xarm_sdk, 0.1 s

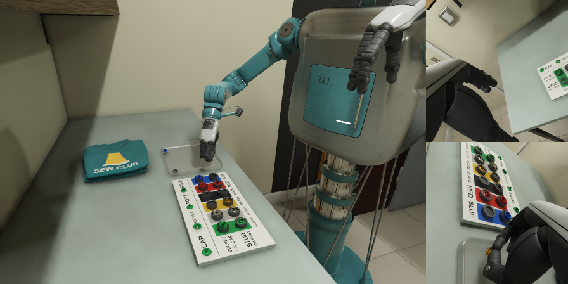R 457 -196 29, 3 3 -100, 78 62 4, 0, tips 17 36 106, 19 52 108, 6 43 70. L 398 221 350, 0 0 -100, -100 0 0, 96, tips 15 12 123, 21 -106 124, 4 -106 125. Base. Camera 866 431 429, -51 -76 -41, -83 56 0
right.set_servo_cartesian([457.0, -195.8, 29.2, 177.7, -0.1, 128.3])
right.set_gripper_position(0)
right.move_thumb(17.4, 36.4, 106.4)
right.move_index(19.0, 51.9, 108.0)
right.move_middle(6.3, 43.4, 70.3)
left.set_servo_cartesian([397.6, 221.2, 349.7, -180.0, 0.0, -90.0])
left.set_gripper_position(850)
left.move_thumb(15.2, 12.0, 123.1)
left.move_index(21.2, -105.7, 124.2)
left.move_middle(4.1, -106.2, 125.3)
base.move(0.0, 0.0, 0.0)

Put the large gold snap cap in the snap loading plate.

right.set_servo_cartesian([482.5, -155.9, 40.2, 177.8, -0.1, 128.3])
right.move_thumb(17.5, 37.9, 105.6)
right.move_index(19.0, 49.7, 106.8)
right.move_middle(6.3, 43.3, 69.1)
left.set_servo_cartesian([398.0, 221.6, 349.5, -180.0, 0.0, -90.0])
